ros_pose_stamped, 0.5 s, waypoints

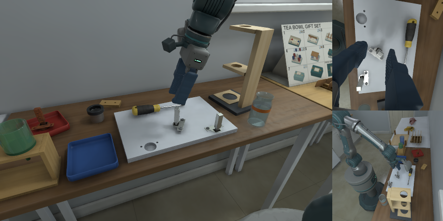R 491 -59 140, 21 22 -95, 92 -38 12, 43. Base. Camera 88 210 378, 73 -43 -53, -50 -86 1
pose: {position: {x: 0.4913, y: -0.0592, z: 0.1405}, orientation: {x: -0.817, y: -0.555, z: -0.152, w: 0.033}}
gripper: {position: 0.0430}
base: {forward: 0.0000, left: 0.0000, turn_left: 0.000}

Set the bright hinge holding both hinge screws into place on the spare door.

pose: {position: {x: 0.4741, y: -0.0877, z: 0.1364}, orientation: {x: -0.911, y: -0.379, z: -0.153, w: 0.063}}
base: {forward: 0.0001, left: -0.0002, turn_left: 0.000}
